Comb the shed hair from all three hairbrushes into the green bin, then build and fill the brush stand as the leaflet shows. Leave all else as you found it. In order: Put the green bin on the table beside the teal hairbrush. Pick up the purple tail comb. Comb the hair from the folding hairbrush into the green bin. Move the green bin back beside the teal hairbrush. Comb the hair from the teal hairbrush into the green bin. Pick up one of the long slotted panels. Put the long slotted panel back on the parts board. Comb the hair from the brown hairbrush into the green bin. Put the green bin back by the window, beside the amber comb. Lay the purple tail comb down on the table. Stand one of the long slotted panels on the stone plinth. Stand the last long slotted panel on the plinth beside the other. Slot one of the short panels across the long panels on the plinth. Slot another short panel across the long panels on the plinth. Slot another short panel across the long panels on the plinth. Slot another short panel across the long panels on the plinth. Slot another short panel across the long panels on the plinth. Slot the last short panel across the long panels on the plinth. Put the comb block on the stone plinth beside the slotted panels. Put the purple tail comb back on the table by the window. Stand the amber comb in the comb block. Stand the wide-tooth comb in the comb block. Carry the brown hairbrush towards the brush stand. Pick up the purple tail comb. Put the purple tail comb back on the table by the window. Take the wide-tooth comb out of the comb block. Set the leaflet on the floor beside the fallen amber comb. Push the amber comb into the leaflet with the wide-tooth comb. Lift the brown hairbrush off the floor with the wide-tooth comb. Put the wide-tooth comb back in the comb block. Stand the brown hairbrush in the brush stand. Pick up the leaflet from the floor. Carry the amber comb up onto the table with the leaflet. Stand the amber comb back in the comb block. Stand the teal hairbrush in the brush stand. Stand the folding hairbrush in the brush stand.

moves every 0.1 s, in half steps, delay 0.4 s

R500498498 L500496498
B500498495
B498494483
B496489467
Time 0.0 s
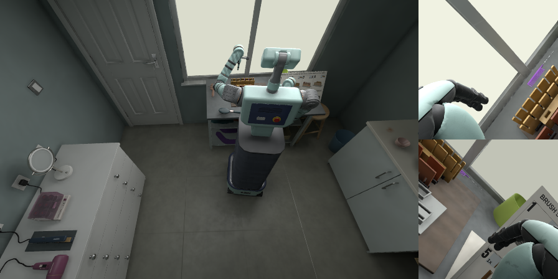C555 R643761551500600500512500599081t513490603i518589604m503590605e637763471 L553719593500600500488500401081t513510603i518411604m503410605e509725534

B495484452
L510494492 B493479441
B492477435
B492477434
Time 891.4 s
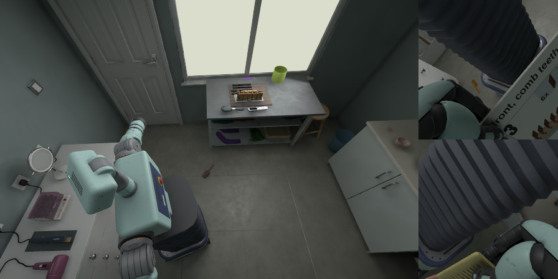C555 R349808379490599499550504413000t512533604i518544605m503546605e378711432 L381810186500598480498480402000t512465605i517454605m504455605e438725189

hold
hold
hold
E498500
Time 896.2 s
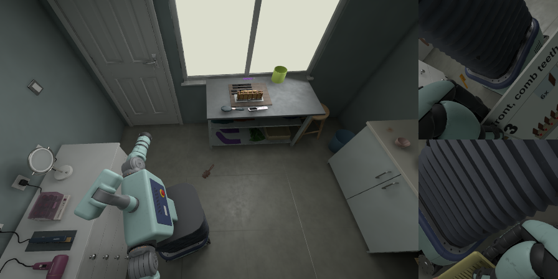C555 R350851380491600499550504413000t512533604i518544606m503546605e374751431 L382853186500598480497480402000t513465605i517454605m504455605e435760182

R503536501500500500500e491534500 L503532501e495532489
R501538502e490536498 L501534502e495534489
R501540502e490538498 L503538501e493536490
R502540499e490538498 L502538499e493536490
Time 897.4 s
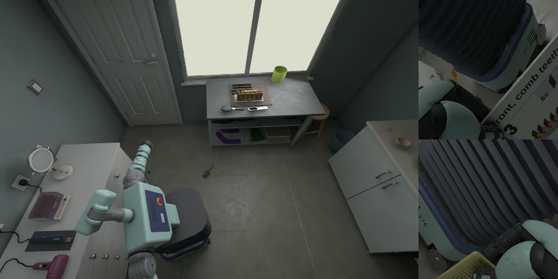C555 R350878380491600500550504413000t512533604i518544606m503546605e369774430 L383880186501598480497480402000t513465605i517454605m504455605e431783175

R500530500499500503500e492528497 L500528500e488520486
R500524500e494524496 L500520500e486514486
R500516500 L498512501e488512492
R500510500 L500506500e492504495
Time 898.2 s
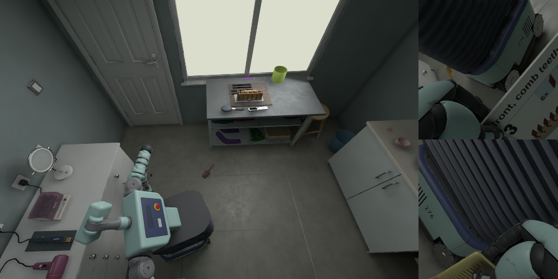C555 R350892380490600499550504413000t512533604i518544605m503546605e365786428 L382894186500598480497480402000t513465605i517454605m504455605e427792170

hold
R500500500
R496506501501496502500 Lt501485494m500505498
R493516505501490504500
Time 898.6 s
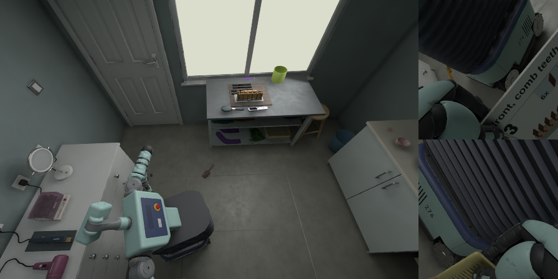C555 R350893379490599499550504413000t512533604i518544605m503546605e367787428 L382894186500598480497480402000t513465605i517454605m504455605e426792169

R490532508503484503500
R486544508506478504500
R482550509507474506500
R480554510507472506500
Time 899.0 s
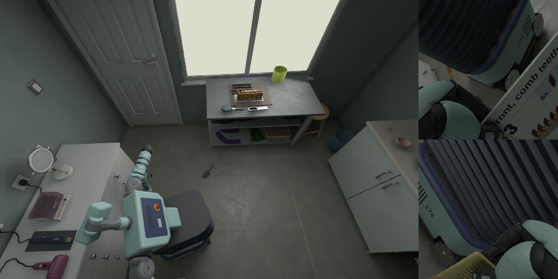C555 R349894379489599499551505414000t512533604i518544605m503546605e366788428 L382894186500598480497480402000t513465605i517454605m504455605e426792169

R480554510507470506500
R480554510507470508500
R480554510507472508500
R478554510508472505500
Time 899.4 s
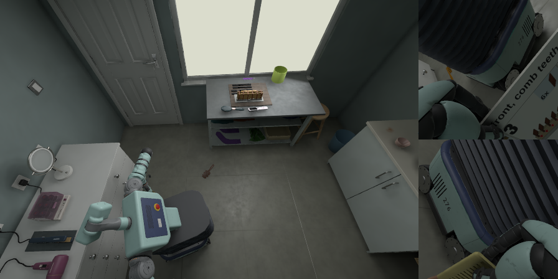C555 R346903381486599500563509423000t512533604i518544605m503546605e363797427 L382894186500598480497480402000t512465605i517454605m503454606e426792169

R478554510508472505500
R480554510507472508500
R480554510507470508500
R480554510508470505500
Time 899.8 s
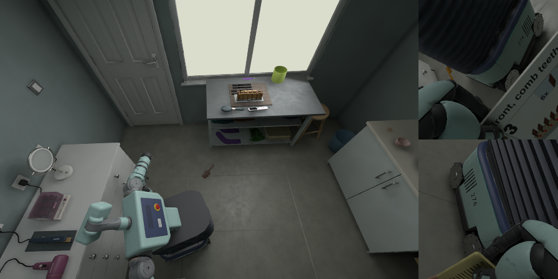C555 R341916383480598501578517440000t512533604i518544605m503546605e359809423 L382894186500598480497480402000t512465605i517454605m503455606e426792169

R480554510508472505500
R480554510507472508500
R480554510507472508500
R480554510507472508500
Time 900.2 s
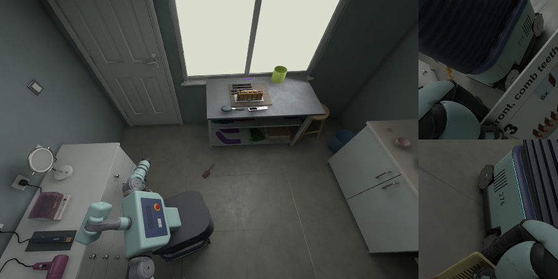C555 R336928385475597501588523459000t512533604i518544605m503546605e355820418 L382894186500598480497480402000t512465605i517454605m503455606e426792169

R480552510507474506500
R482546509507476506500
R488534507506482504500
R491520505504488505500
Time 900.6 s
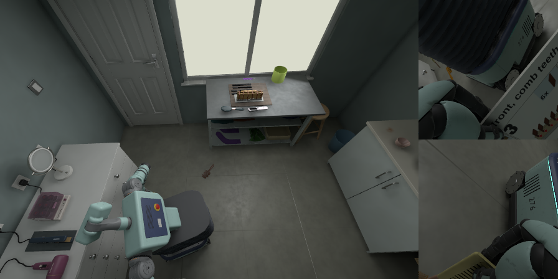C555 R331941387470595500594529481000t512533604i518544605m503546605e351830410 L382895186500598480497480402000t512465605i517454605m503455606e426792170

R499508503
hold
R500498500502500499500
hold
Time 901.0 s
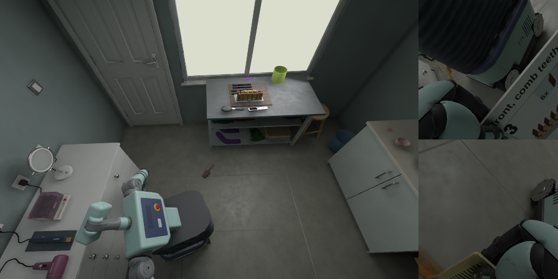C555 R327952389467594499594533499000t512533604i518544605m503546605e348838402 L382895186500598480497480402000t512465605i517454605m503455606e426792170

hold
hold
hold
R500498500
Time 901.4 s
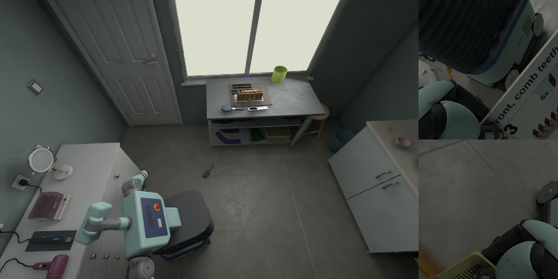C555 R327953389466594499594534502000t512533604i518544605m503546605e348839401 L382895186500598480497480402000t512465605i517454605m503455606e426792170

hold
hold
R499502498m501497499
R500508496
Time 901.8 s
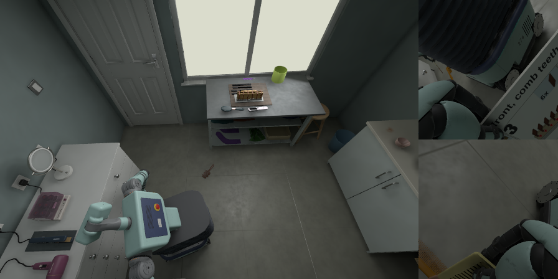C555 R326953389466594499594534502000t512533604i518544605m503546605e348839401 L382895186500598480497480402000t512465605i517454605m503455606e426792170

R502514495498500501500
R502520493
R501522491
R501520491
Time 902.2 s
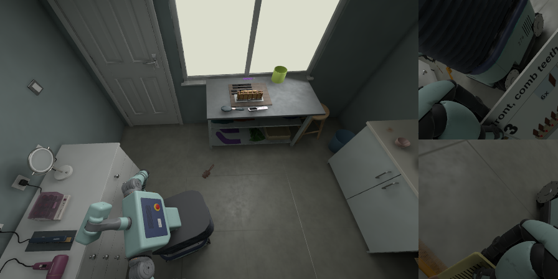C555 R326953389466594499594534502000t512533604i518544605m503546605e348839401 L382895186500598480497480402000t512465605i517454605m503455606e426792170

R500514494
R503508497
R501504497
hold
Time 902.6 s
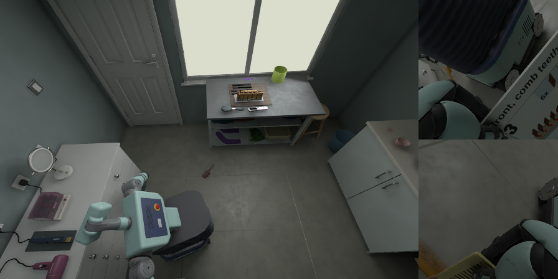C555 R327958388466594498594534502000t512533604i518544605m504546605e347842396 L382895186500598480497480402000t512465605i517454605m503455606e426792170

hold
hold
hold
R503500501
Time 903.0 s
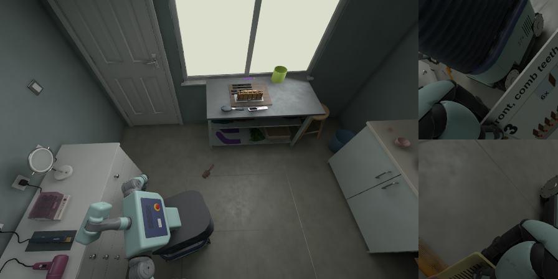C555 R327960386466594499594534502000t512533604i518544605m504546605e346845393 L382895186500598480497480402000t512465605i517454605m503455606e426792170

R503502501
R502504499
R502504499
R503504501
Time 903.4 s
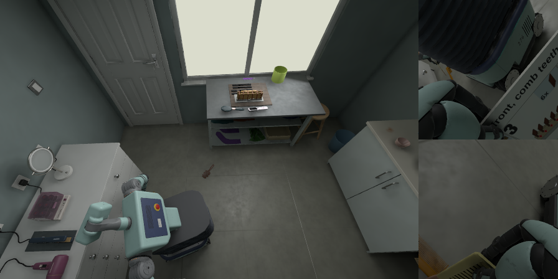C555 R327961386466594499594534502000t512533604i518544605m504546605e346845393 L382895186500598480497480402000t512465605i517454605m503455606e426792170

Ri499493497
R502500499 Lt500486495i501509497
hold
hold
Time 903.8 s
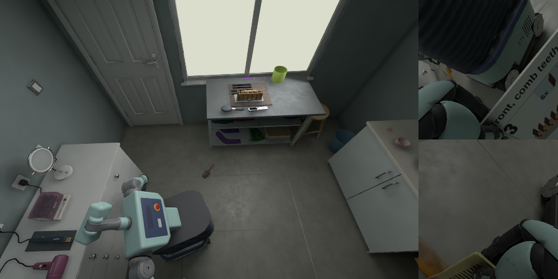C555 R327962386466594499594534502000t512533604i518544605m504546605e346845392 L382895186500598480497480402000t512465605i517454605m503455606e426792170

Li499508497
hold
hold
R501500502
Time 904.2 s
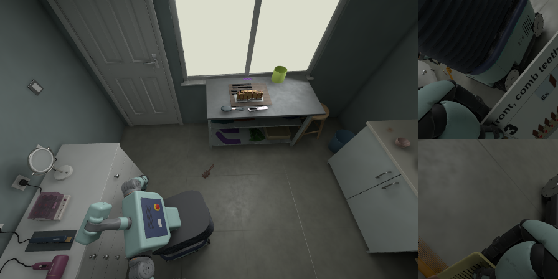C555 R327962386466594499594534502000t512533604i518544605m504546605e346846391 L382895186500598480497480402000t512465605i519454605m503455606e426792170

hold
R502500499
R502502499
L500494500498500501500
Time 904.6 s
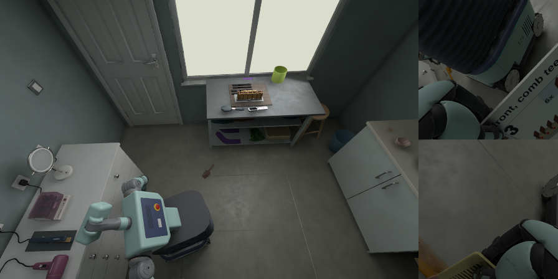C555 R327962386466594499594534502000t512533604i518544605m504546605e346846391 L382895186500598480497480402000t512465605i519454605m503454606e426792170

R502500499
hold
Lt502485494i499507497m500506497
hold
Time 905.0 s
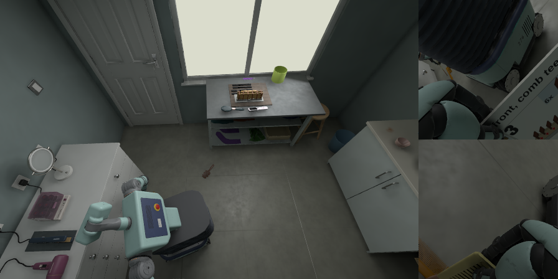C555 R328963386466594499594534502000t512533604i518544605m504546605e346846390 L382895186500598480497480402000t512465605i518454605m503454606e426792170

hold
R504498500t503510497i499493498m500496498
R509498501
R515500501
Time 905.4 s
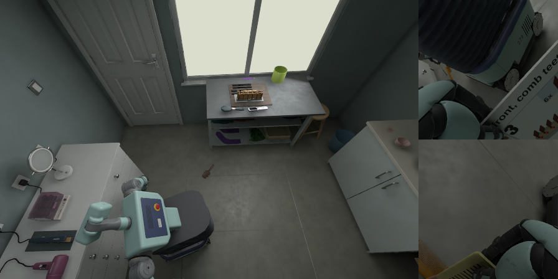C555 R328964386466594499594534502000t512533604i518544605m504546605e346847389 L382894186500598479497479402000t512465605i518454605m503454606e426792169

R522500500 L503496501
R526500501
R526498501
R524498501
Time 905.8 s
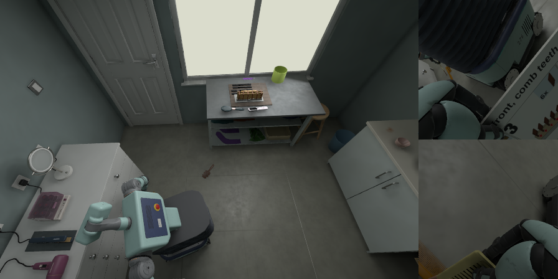C555 R329964386466594499594534502000t513534604i517545606m504546605e347847390 L382894186500598479497479402000t513464605i518453605m503454606e426792169

R526498501
R528498500 Lt501486495i499509497
R526498501
R526498501
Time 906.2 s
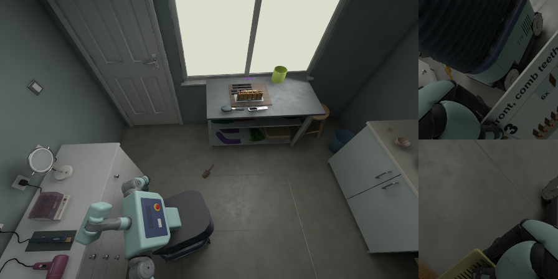C555 R334964386466594499594534502000t513534604i517545606m504545605e349846391 L382895186500598479497479402000t513464605i518453605m503454606e426792170

R524496501
R520496501t501510497m500498499
R515498501
hold
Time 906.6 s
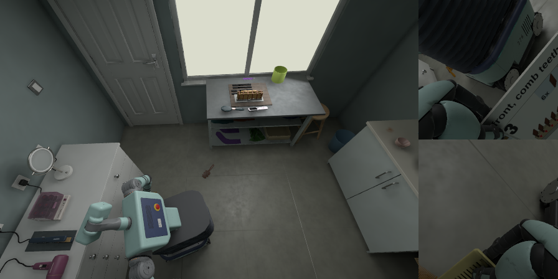C555 R339964387466594499594534502000t513534604i517545606m504545605e353846392 L382895186500598479497479402000t513465605i518454606m503454606e426792170

R503498501
hold
hold
R497494499
